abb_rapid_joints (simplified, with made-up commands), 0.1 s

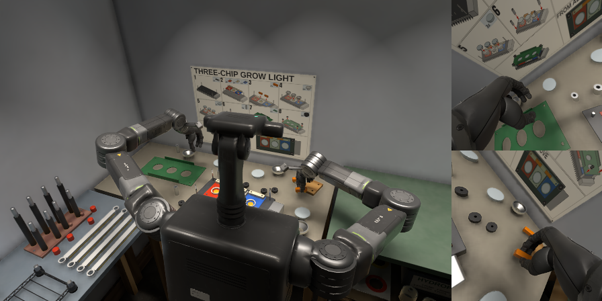R joints 90 30 -87 92 -124 62 -132, 602 -63 52, 0 0 -100, 94 35 0, 9, tips 15 35 124, 24 59 126, 6 60 125, -10 40 61, -21 40 55. L joints 126 61 -121 80 93 -50 18, 618 425 153, 0 0 -100, -100 2 0, 29, tips 15 -25 124, 24 -68 125, 6 -68 125, -10 -40 66, -21 -39 60. Torso joints 188. Base. Camera -407 -222 896, 76 37 -54, 39 -92 -7
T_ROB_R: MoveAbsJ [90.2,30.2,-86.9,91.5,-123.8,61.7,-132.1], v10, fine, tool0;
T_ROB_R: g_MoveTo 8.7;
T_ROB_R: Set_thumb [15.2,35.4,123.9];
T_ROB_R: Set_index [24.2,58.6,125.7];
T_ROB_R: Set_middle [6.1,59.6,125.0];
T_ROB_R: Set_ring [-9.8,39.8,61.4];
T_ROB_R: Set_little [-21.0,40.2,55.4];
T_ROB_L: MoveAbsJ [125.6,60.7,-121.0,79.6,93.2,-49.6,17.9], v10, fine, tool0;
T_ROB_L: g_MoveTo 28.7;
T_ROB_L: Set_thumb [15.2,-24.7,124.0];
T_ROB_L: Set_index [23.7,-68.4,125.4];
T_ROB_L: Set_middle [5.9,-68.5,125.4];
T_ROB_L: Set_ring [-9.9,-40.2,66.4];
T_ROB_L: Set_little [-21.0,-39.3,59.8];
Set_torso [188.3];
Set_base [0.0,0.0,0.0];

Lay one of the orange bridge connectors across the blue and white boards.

T_ROB_R: MoveAbsJ [92.0,22.9,-86.9,93.5,-128.3,71.4,-117.7], v400, fine, tool0;
T_ROB_R: g_MoveTo 0.0;
T_ROB_R: Set_thumb [18.1,61.6,112.2];
T_ROB_R: Set_index [21.3,43.8,120.3];
T_ROB_R: Set_middle [5.4,46.6,119.0];
T_ROB_R: Set_ring [-9.8,39.8,58.4];
T_ROB_R: Set_little [-21.0,39.7,54.1];
T_ROB_L: g_MoveTo 29.0;
T_ROB_L: Set_thumb [15.4,-24.7,124.0];
T_ROB_L: Set_little [-21.6,-39.4,59.4];
Set_base [-0.1,0.1,0.0];
